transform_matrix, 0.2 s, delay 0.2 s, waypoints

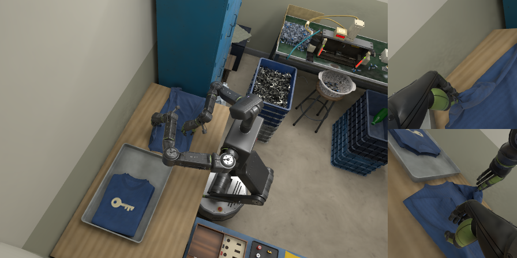R 363 3 886, 0 1 -100, 87 49 0, 26, tips 15 26 124, 21 67 125, 4 67 125, -13 68 122, -28 70 109. L 585 49 936, 9 0 -100, -99 11 -9, 0, tips 15 -40 125, 22 -51 126, 3 -49 125, -13 -47 122, -28 -49 109. Base. Camera 50 928 2490, 16 -52 -84, -90 -42 9
right matrix: -0.485 0.874 0.000 0.363 0.874 0.485 0.006 0.003 0.006 0.003 -1.000 0.886; gripper: 0.026; thumb: 0.015 0.026 0.124; index: 0.021 0.067 0.125; middle: 0.004 0.067 0.125; ring: -0.013 0.068 0.122; little: -0.028 0.070 0.109
left matrix: -0.111 -0.990 0.092 0.585 -0.994 0.111 -0.005 0.049 -0.005 -0.091 -0.996 0.936; gripper: 0.000; thumb: 0.015 -0.040 0.125; index: 0.022 -0.051 0.126; middle: 0.003 -0.049 0.125; ring: -0.013 -0.047 0.122; little: -0.028 -0.049 0.109
base: 0.000 0.000 0.000

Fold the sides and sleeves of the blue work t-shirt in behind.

right matrix: -0.516 0.857 -0.001 0.368 0.857 0.516 0.006 0.005 0.006 0.002 -1.000 0.886; thumb: 0.015 0.027 0.124; index: 0.021 0.068 0.125; ring: -0.013 0.067 0.122; little: -0.028 0.069 0.109
left matrix: -0.163 -0.982 0.099 0.593 -0.987 0.163 -0.008 0.053 -0.008 -0.099 -0.995 0.936; thumb: 0.020 -0.076 0.106; index: 0.018 -0.030 0.116; middle: 0.005 -0.039 0.120; ring: -0.013 -0.048 0.122
